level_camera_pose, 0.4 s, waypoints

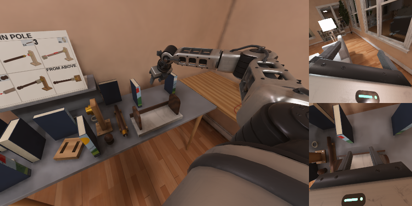R 8 320 587, -28 85 45, 85 0 53, 51. L -561 212 -386, -99 7 -12, -8 43 90, 110. Base. Head -40 40. Camera 1355, 0 64 76, 100 0 0
R502580397472585545585500553051 L360553153401507488492543590110 B500500500 E500500

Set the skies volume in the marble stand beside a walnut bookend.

R475593401474583550589500546051
